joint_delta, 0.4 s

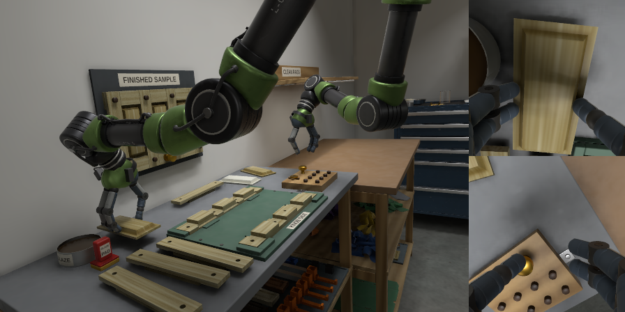R joints 40 9 101 43 -110 97, 452 -440 92, 1 -1 -100, -52 -85 0, 43, tips 0 -30 145, 12 30 146, -12 30 146. L joints 8 31 60 39 -96 85, 646 231 41, 0 1 -100, 0 -100 -1, 54, tips 0 35 145, 12 -36 147, -12 -36 147. Torso joints 716. Base. Camera 3 678 320, 56 -81 -19, -83 -55 -9

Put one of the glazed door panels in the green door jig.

R500500500500500500501t500500500i500500500m500500500 L455363793518408637485t500478494i500518496m500518496 B500500500
